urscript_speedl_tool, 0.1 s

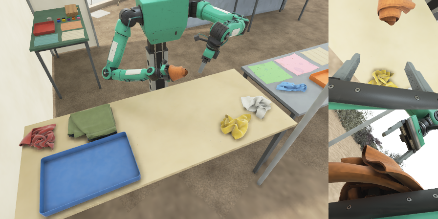R 92 696 982, 87 -31 -39, -39 -91 -15, 4. L 201 619 933, -24 96 11, 42 0 91, 90. Base. Camera 1870, -1 72 70, 100 2 0

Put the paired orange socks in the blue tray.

speedl(in_tool([0.000, 0.003, -0.004, 0.00, 0.00, 0.00]), a=5) # right
rq_move(254) # right
speedl(in_tool([0.005, -0.001, 0.000, 0.00, 0.00, 0.00]), a=5) # left
rq_move(47) # left
set_base([0.006, -0.033, 0.00])
